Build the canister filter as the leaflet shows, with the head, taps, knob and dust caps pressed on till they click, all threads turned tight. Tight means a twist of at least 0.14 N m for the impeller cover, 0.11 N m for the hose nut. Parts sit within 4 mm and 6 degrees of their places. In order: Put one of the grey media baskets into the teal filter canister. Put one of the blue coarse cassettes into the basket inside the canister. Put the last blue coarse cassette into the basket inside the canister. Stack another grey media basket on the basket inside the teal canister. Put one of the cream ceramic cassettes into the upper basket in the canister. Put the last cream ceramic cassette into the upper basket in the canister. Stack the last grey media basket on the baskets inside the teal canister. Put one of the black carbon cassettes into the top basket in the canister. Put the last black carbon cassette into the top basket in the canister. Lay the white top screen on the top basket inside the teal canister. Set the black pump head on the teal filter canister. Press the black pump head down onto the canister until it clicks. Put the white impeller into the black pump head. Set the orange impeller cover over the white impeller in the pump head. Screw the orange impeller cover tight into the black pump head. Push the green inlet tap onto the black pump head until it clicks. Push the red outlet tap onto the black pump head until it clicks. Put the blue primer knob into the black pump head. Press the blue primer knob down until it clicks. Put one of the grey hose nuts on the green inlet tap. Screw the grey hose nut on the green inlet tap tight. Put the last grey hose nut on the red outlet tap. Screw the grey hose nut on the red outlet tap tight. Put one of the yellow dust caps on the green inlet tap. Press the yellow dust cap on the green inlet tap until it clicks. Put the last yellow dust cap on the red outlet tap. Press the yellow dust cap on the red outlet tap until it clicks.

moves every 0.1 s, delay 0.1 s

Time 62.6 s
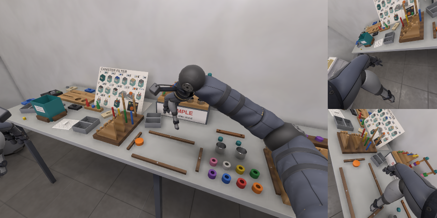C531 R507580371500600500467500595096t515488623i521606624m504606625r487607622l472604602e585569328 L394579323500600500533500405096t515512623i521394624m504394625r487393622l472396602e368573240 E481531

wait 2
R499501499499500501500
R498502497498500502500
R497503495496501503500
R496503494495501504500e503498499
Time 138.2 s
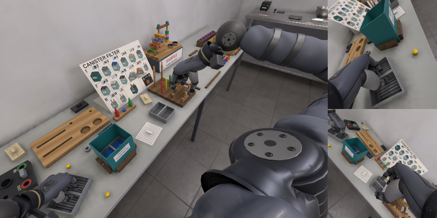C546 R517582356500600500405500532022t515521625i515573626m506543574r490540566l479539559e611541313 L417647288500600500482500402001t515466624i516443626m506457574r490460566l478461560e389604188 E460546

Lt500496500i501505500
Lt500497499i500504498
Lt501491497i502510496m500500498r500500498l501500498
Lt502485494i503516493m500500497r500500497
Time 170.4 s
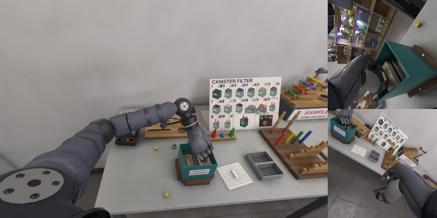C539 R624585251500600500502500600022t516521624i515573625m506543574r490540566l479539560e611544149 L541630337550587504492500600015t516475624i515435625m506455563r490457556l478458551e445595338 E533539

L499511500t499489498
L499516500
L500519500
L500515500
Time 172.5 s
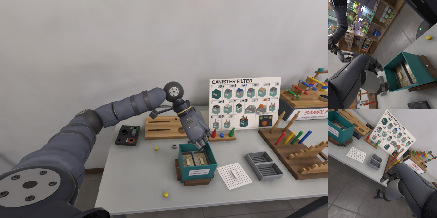C539 R619603283500600500496500600011t515528625i515564625m506543574r490540566l479539560e629568181 L530610339539591516462500592022t515479624i515427625m506456573r490459563l478460557e431584339 E533539

R494524544500498500500i500501500 L464485507496471506500m500500501r500500502l500500502
R494524544500498499500 L465485507495472506500
R494524544501498499500 L465485507495472506500
R494524544501497499500 L464485507494471505500r500500501
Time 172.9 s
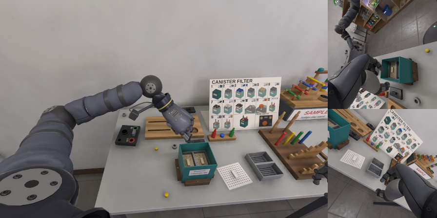C539 R616613303500600499493500600011t515528625i515565625m506543574r490540566l479539560e630580202 L513603343521595523426500568022t515479624i515427625m506456574r490460565l478460559e413576333 E533539

R494524544 L464484507493471504500l501501501
R494524544501498500500 L464485507493472504500
R495524544501498500500e490511541 L464485508493472503500
R495524544500498500500 L464485508492471502500
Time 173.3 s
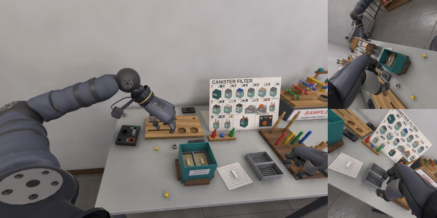C539 R614624323499600500490500599011t515528625i515565625m506543574r490540566l479539560e626586220 L497596346507598520405500530022t515479624i515427625m506456574r490460566l479461560e398564323 E533539

R495524543501498499500 L463484508492471502500
R496526536501498499500 L463484508492472501500
R497528527 L463485508492472500500
R499527514 L466486507493474499500
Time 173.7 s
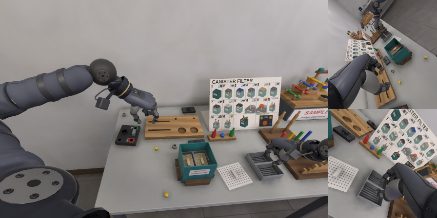C539 R611635338500600499487501599011t515528625i515565625m506543574r490540566l479539560e619591236 L480589349499600509401500487022t515479624i515427625m506456574r490460566l479461560e386550309 E533539

R501523504 L470488506494477499500e486479470
R502513500501500500500 L476490505495481499500e490488477
L482492504496486499500e493489482
L490496503498493499500e497492490
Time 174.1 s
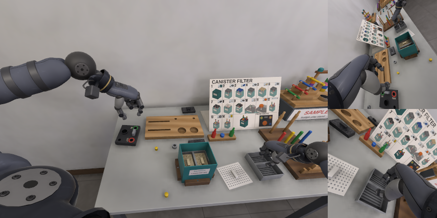C539 R612642340500600500487500599011t515528625i515565625m506543574r490540566l479539560e617593237 L469585351500600500409500458022t515479624i515427625m506456574r490460566l479461560e381543298 E533539

Le499498497
hold
L500500500
hold
R500502499
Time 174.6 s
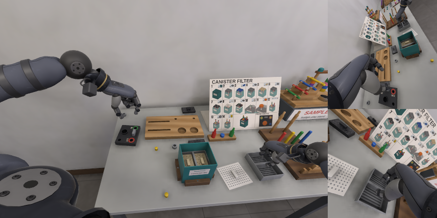C539 R612642340500600500487500599011t515528625i515565625m506543574r490540566l479539560e617593237 L468585351500600500410500457022t515479624i515427625m506456574r490460566l479461560e381542297 E533539

R500510500
R500518500
R500518500
R501513500
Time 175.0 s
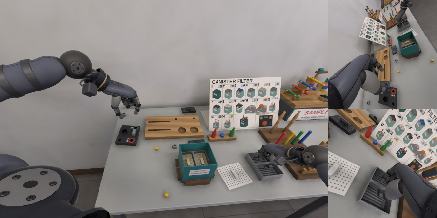C539 R612648340500600500487500599011t515528625i515565625m506543574r490540566l479539560e616595237 L468585351500600500410500457022t515479624i515427625m506456574r490460566l479461560e381542297 E533539

R500507499
hold
hold
hold
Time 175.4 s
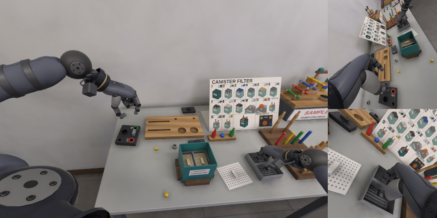C539 R612650340500600500487500599011t515528625i515565625m506543574r490540566l479539560e615596237 L468585351500600500410500457022t515479624i515427625m506456574r490460566l479461560e381542297 E533539

Rt500506500i501495500
hold
Rt500506500i500495500
Rt500506500i500495500
Rt500506500i500495500
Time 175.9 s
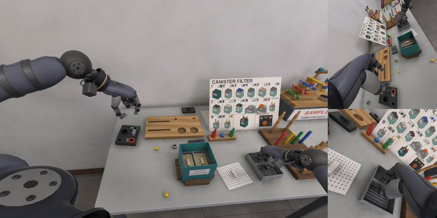C539 R612650340500600500487500599002t515535625i516559626m506543574r490540566l479539560e615596237 L468585351500600500410500457022t515479624i515427625m506456574r490460566l479461560e381542297 E533539

Rt500506500i501495500
Rt500503500
Rt500507497i501493497m500500499r500500499l500500499
Rt501514494i502486494m500500497r500500497l500500497
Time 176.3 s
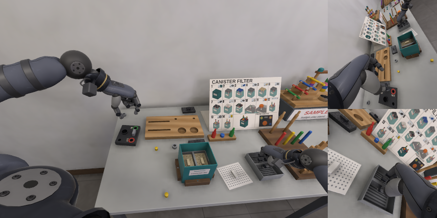C539 R612649340500600500487500599000t515537625i516557626m506543574r490540566l479539560e615596237 L468585351500600500410500457022t515479624i515427625m506456574r490460566l479461560e381542297 E533539

Rt502518492i503483492l501500497
R500494500i503484493m500500497r500500497
R500483500m500500497r500500497l501501498
R498470500500499500500t502517494m500500497l501500498
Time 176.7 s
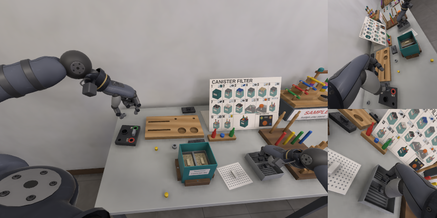C539 R612646340500600500487500599000t515539624i516556625m507543570r490540562l479540557e616595237 L468585351500600500410500457022t515479624i515427625m506456574r490460566l479461560e381542297 E533539

R495460499500497500500m500500497r500500497l500500498
R488455499500493500500m500500497r500500497l500500498e509481502
R480456499500489500500
R471463498500484500500m500500497r500501497l500501498
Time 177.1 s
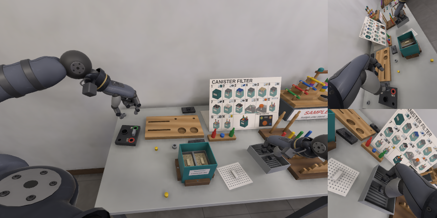C539 R607628339500600500477500597000t515539624i516556625m507544567r490540559l479540554e619588237 L468585351500600500410500457022t515479624i515427625m506456574r490460566l479461560e381542297 E533539

R461472497499478500500
R455480497499474500500m500500497l500501498
R453485497500473501500
R452487497500473501500m500501498r499501499
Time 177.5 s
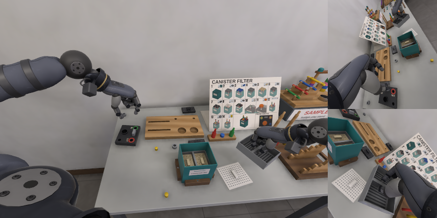C539 R588618338500600500443500582000t515539624i516556625m507544564r490541557l478541552e617585243 L468585351500600500410500457022t515479624i515427625m506456574r490460566l479461560e381542297 E533539

R452488496500473500500
R453489496500473500500
R453488497500473500500r500502499l500501499
R452488497499473501500
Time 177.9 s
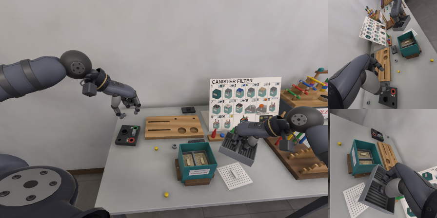C539 R567613336501600500415500553000t515539624i516556625m507545563r490542556l478541551e611584253 L468585351500600500410500457022t515479624i515427625m506456574r490460566l479461560e381542297 E533539

R452488496499473501500
R453488496500473500500e477490528
R453488496500473500500e475488528
R456492497500476500500
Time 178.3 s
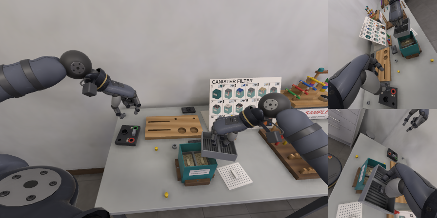C539 R546608335500600500401500514000t515539624i516556625m507545563r490543556l478542551e601580265 L468585351500600500410500457022t515479624i515427625m506456574r490460566l479461560e381542297 E533539

R462500497500479500500
R474509498500485500500
R489517499
R498516499500499501500
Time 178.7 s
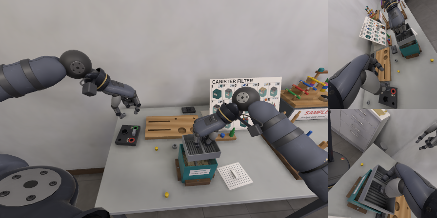C539 R535611334501600500400501491000t515539624i516556625m507545563r490543556l478542551e593581271 L468585351500600500410500457022t515479624i515427625m506456574r490460566l479461560e381542297 E533539

R501508499
hold
hold
hold
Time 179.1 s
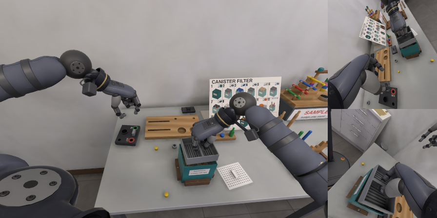C539 R534614334500600500400500491000t515539624i516556625m507545563r490543556l478542551e592582271 L468585351500600500410500457022t515479624i515427625m506456574r490460566l479461560e381542297 E533539

R501504500503503501500
R502509499505505502500
R502512498503503502500
R501514499501501501500
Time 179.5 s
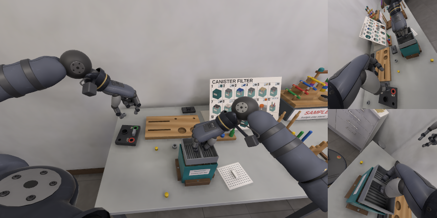C539 R535617334498600504400498496000t515539624i516556625m507545563r490543556l478542551e594586268 L468584351500600500410500457022t515479624i515427625m506456574r490460566l479461560e381542297 E533539

R500523500
R499531500
R500525500
R500514500
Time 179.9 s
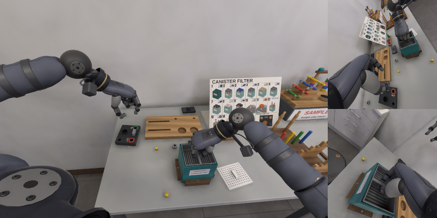C539 R535628333498600504400498496000t515539624i516556625m507545563r490543556l478542551e593591266 L468585351500600500410500457022t515479624i515427625m506456574r490460566l479461560e381542297 E533539

R500508500
R500506499
Rt503517494
R500500500
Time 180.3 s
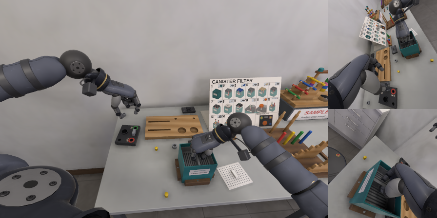C539 R535631334498600504400498496000t515539624i516556625m507545563r490543556l478542551e593592266 L468585351500600500410500457022t515479624i515427625m506456574r490460566l479461560e381542297 E533539

hold
hold
Rt502513496i502488496 Lt500503500i500497500
Rt501504499i501496499
Rt500499500i500501500 Lt500503500i500497500
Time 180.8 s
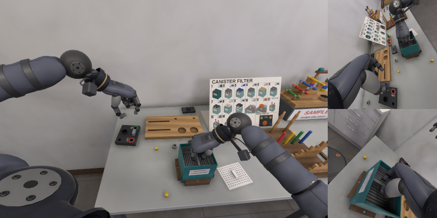C539 R535630334498600504400498496000t516539624i516556625m507545563r490543556l478542551e593592266 L468585351500600500410500457024t515480624i515426625m506456574r490460566l479461560e381542297 E533539

R500498500t500498500i500502500 L502500500
R500488500t500497500i499503500 L510506503500501500500
R501475500t500497500i499503500e505487503 L520514505500502500500
R504463497500502500500e511481502 L530521508500504500500
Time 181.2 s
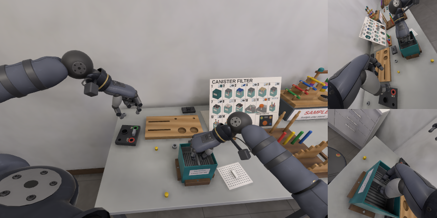C539 R535627334498600505400498496001t515536625i516559625m507545563r490543556l478542551e594590267 L471586352500600500409500458027t515482624i515424625m506456574r490460566l479461560e383545302 E533539

R510458492500505500500t500497500m500499504r500498504l500498503 L538525510500505500500
R522467480499511500500l500499503 L542527511500504500500
R533480469499517500500m500498505r500498507l501497504 L544527510501504500500
R539486464499520500500m500500506r500500504l501499505 L544527509501505500500
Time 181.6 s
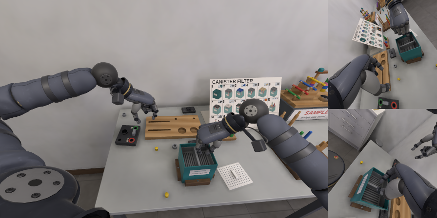C539 R542612327499600504400498508005t515533625i516561626m507544566r490541559l478541553e606586258 L488598356501600499407500464027t515482624i515424625m506456574r490460566l479461560e394561319 E533539

R539487462499520500500r500500504l500500503 L544527509501505500500
R538487463499520500500m500500503r500500502l500500503 L543527510501505500500
R538487464499520500500m499500502r500500502l501499502 L542528511500505500500
R538488465499520500500m499500502r500500502l501499502 L542528511500505500500e539524519
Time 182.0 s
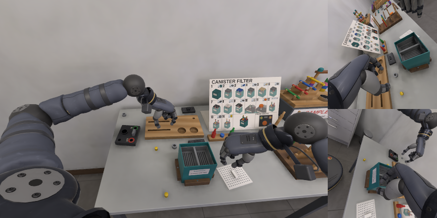C539 R558606312500600504408498538005t515532625i516561626m507543572r490541564l478540558e621586237 L507610361500600500404500472027t515482624i515424625m506456574r490460566l479461560e411577332 E533539

R538488465499520500500m500500502 L543527511501505500500
R539488464499520501500r500499501l500500501e519485444 L543527511501505500500
R539487464499521501500 L543527510501505500500
R538487464498520500500m500501501 L543527511501504499500
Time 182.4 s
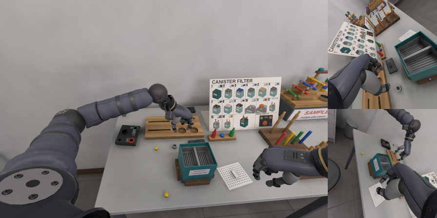C539 R576601296501600503424498565005t515532625i516561626m507543574r490541566l479539559e629580212 L525623366499600499402499479027t515482624i515424625m506456574r490460566l479461560e430586338 E533539

R537487464499520500500 L541528511500504499500
R538487464499520500500 L534529509500504500500
R538487464499520500500 L526530507501503500500
R538488464499520501500 L514527504
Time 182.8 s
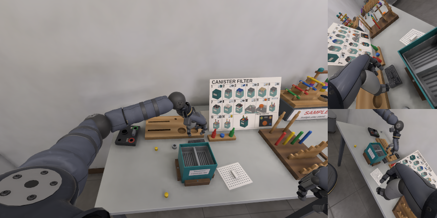C539 R592595280501600502448499585005t515532625i515561626m507544574r490540566l479539560e630570185 L542635370499600499401499485027t515482624i515424625m506456574r490460566l479461560e446592339 E533539

R538487464499520501500 L504523502
R537487464499520500500 L499514501501500499500
R537487465499520500500
R536488467499519500500e472464458
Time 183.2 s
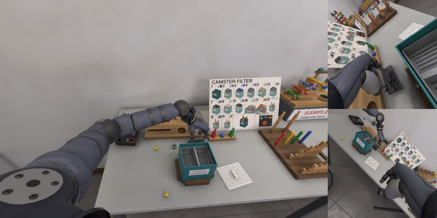C539 R609590264501600501476499597005t515532625i515561626m507544574r490540566l479539560e621552161 L545644371500600500401500486027t515482624i515424625m506456574r490460566l479461560e448595338 E533539

R533489470500517500500
R526492476500513500500
R519494483499510500500
R510497491
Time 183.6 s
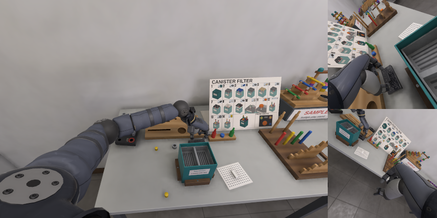C539 R622585253500600501499499600005t515532625i515561626m507544574r490540566l479539560e611542150 L545643371500600500401500486027t515482624i515424625m506456574r490460566l479461560e448595338 E533539

R503499497500502500500
hold
hold
L500508500
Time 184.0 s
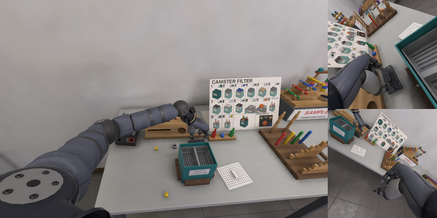C539 R624584251500600500503500600005t515532625i515561626m507544574r490540566l479539560e610541149 L545643371500600500401500486027t515482624i515424625m506456574r490460566l479461560e448595338 E533539

L500515500
L500516499500501500500
L500511499
L500506500
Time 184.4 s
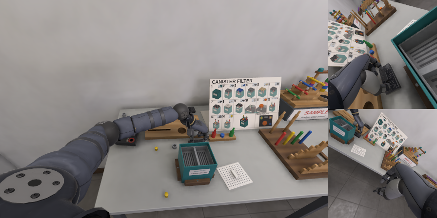C539 R624584251500600500503500600005t515532625i515561626m507544574r490540566l479539560e610541149 L545649371500600500401500487027t515482624i515424625m506456574r490460566l479461560e448597337 E533539

hold
hold
L500501500
Lt500496500i500504500
Lt500495500i500505500
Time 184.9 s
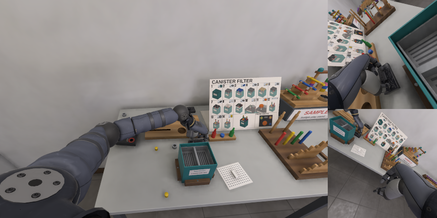C539 R624585251500600500503500600005t515532625i515561626m507544574r490540566l479539560e610541149 L545649371500600500401500487027t515482624i515424625m506456574r490460566l479461560e449597337 E533539

Lt500495500
Lt500496500i500505500
Lt500496500i500505500
Li500505500
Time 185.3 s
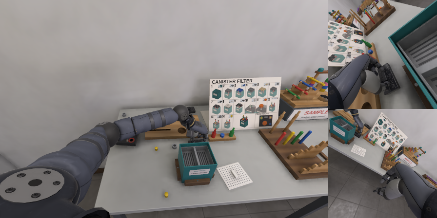C539 R624585251500600500503500600005t515532625i515561626m507544574r490540566l479539560e610541149 L545649371500600500401500487019t515477624i515429625m506456574r490460566l479461560e449597337 E533539

Lt500496500i500505500
Lt500496500i500505500
Lt500501500i500506500
Li501506500
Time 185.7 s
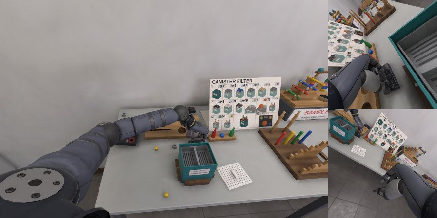C539 R624584251500600500503500600005t515532625i515561626m507544574r490540566l479539560e610541149 L545649371500600500401501487016t515475625i515432626m506456574r490460566l479461560e449597337 E533539

Lt500496499i501504499
Lt501489498i501507498m500500498r500500498l500499498
Lt501485497i501510497m500500497r500500497l500500497
Li501510497m500500497l501500497
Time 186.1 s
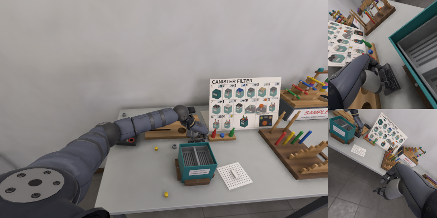C539 R624584251500600500503500600005t515532625i515561626m507544574r490540566l479539560e610541149 L545649371500600500401501487014t515475624i515434626m507456572r490460564l479461558e449597337 E533539

L500500500i502511497m500500497r500500497l501500497
L500492500m500500497r500500497
L500481500m500500497l500500498
L500469500i501511497m500500497r499500497l500500498
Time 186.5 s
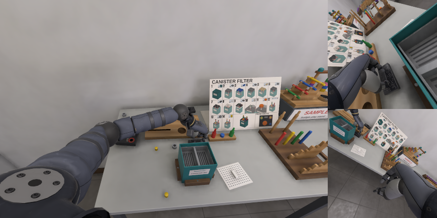C539 R624585251500600500503500600005t515532625i515561626m507544574r490540566l479539560e610541149 L545646371500600500401500487014t515474624i516434626m507456569r491460561l479461555e448596337 E533539

L500463499e497483508
L499463500m500500497r500499497l500499498
L500466500
L501472500m500500497r500499498l500499498
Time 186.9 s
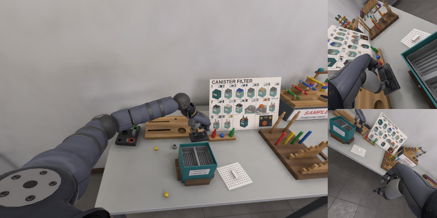C539 R624585251500600500503500600005t515532625i515561626m507544574r490540566l479539560e610541149 L545630371500600500401500487014t515474624i515434625m507456565r490459558l479460553e447590340 E533539

L500479500
L499489500
Lm500499499r500499499l500499499
hold
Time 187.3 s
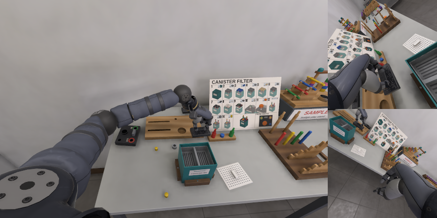C539 R624585251500600500503500600005t515532625i515561626m507544574r490540566l479539560e610541149 L545625371500600500401500487014t515474624i515434625m507456563r490458557l478459551e447588341 E533539

hold
Lr499499499 B504500496
R500500500 B516500484
B532499468
R504502503 L505502503 B545498455
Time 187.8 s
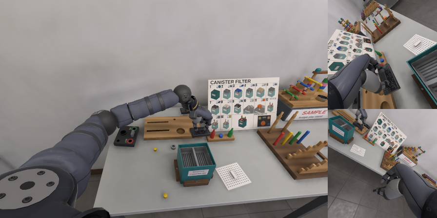C539 R624584251501600501503499600005t515532625i515561626m507544574r490540566l479539560e612541150 L545624372501600501401501487014t515474624i515434625m507455563r490457556l478459551e452588346 E533539

B551498451
B549498453
B540498460
B527499473
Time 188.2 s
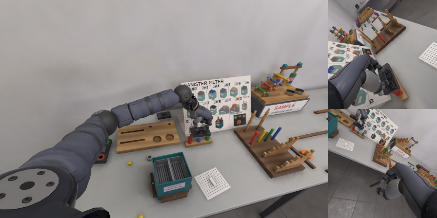C539 R623585250500600500503500600005t515532625i515561626m507544574r490540566l479539560e609541147 L545625370500600500401500487014t515474624i515434625m507455563r490457556l478459551e449587342 E533539

hold
R496498498 L495498497
hold
hold
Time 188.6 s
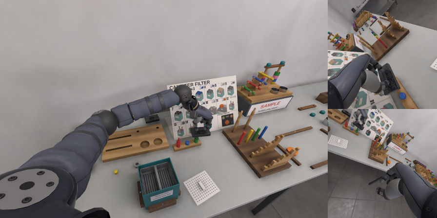C539 R624585251500600500503500600005t515532625i515561626m507544574r490540566l479539560e610541149 L545625371500600500401500487014t515474624i515434625m507455563r490457556l478459551e447588341 E533539

hold
hold
hold
hold
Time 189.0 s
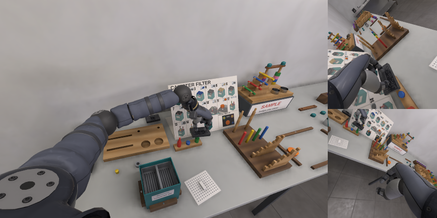C539 R624585251500600500503500600005t515532625i515561626m507544574r490540566l479539560e610541149 L544625371500600500401500487014t515474624i515434625m507455563r490457556l478459551e447588341 E533539

hold
hold
L492497492500506500500
L483494482500513500500
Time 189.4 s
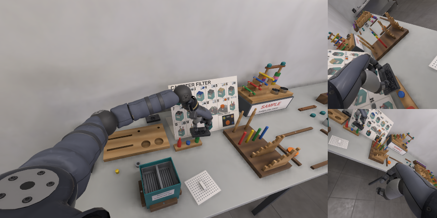C539 R624585251500600500503500600005t515532625i515561626m507544574r490540566l479539560e610541149 L544625370500600500401500488014t515474624i515434625m507455563r490457556l478459551e446588341 E533539

L474491474500518500500
L468489468500522500500
L465488465499525500500
L465487464499526500500
